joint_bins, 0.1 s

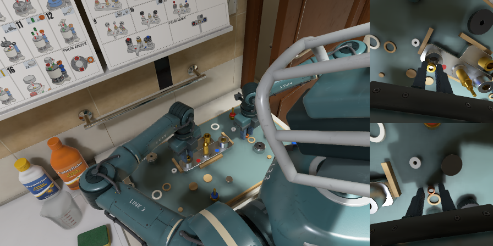R joints 97 41 -118 103 -90 66 -124, 446 -186 865, 0 0 -100, 9 -100 0, 30. L joints 85 28 -92 99 -94 87 -94, 449 83 920, 0 0 -100, 26 -97 0, 19. Torso joints 397. Base. Camera -57 310 1661, 63 -29 -72, -50 -86 -9

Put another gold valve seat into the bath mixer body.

128 128 128 128 128 128 128 71 128 128 128 128 128 128 128 0 128 128 128 128
